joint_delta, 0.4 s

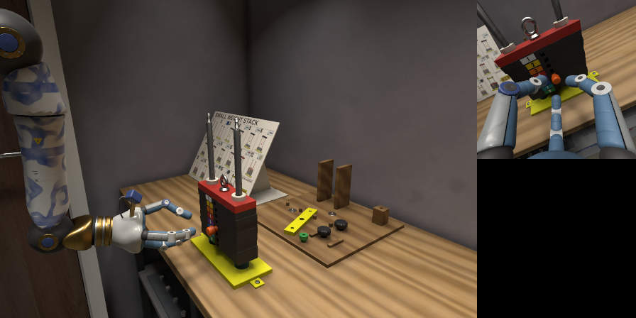R joints -6 59 3 126 19 -85 140, 612 4 108, 96 -19 -19, -26 -59 -76, 35, tips 0 -26 147, 22 13 147, -22 12 147. Torso joints 578. Base. Camera 397 -562 431, 51 81 -28, 84 -54 -3

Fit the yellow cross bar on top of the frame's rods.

R488492492500497525511499t500500500i500500500m500500500 T501 B500500500
